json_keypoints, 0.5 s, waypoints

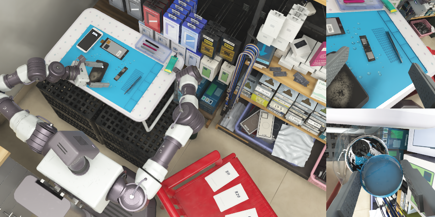R 717 -75 681, 29 16 -94, 91 28 32, 65. L 470 248 831, 61 -56 -56, -61 -78 11, 104. Camera -63 -432 2473, 31 20 -93, 54 -84 -1
{"right": {"points": [682.7, -94.3, 794.6, 678.8, -86.8, 667.6, 755.4, -63.5, 694.8]}, "left": {"points": [397.0, 314.7, 898.5, 432.3, 199.1, 838.3, 508.3, 296.1, 824.2]}}

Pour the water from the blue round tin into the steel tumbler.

{"right": {"points": [658.8, -84.1, 795.4, 690.0, -90.9, 672.9, 746.8, -48.4, 711.7]}, "left": {"points": [397.0, 314.5, 898.3, 432.5, 199.0, 838.0, 508.4, 296.0, 824.1]}}
